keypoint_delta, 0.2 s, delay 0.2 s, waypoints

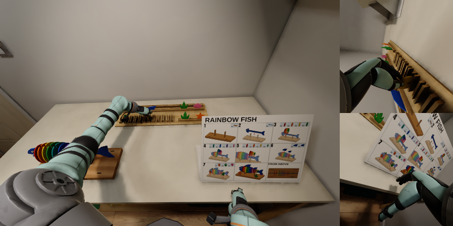R 189 570 121, 0 100 0, 50 0 87, 81, tips 13 -11 103, 18 88 105, 3 89 106. L -173 569 613, 6 86 50, -100 5 4, 1, tips 12 -31 105, 18 -45 106, 3 -45 106. Base. Head 30 37. Camera 1394, -4 67 74, 100 5 0

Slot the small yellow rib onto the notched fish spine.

R500500499502500502500499502t500500499i500501500m500499500 L499497501506500499497500499t501495498i500503499m500503499 B500500499 E497500
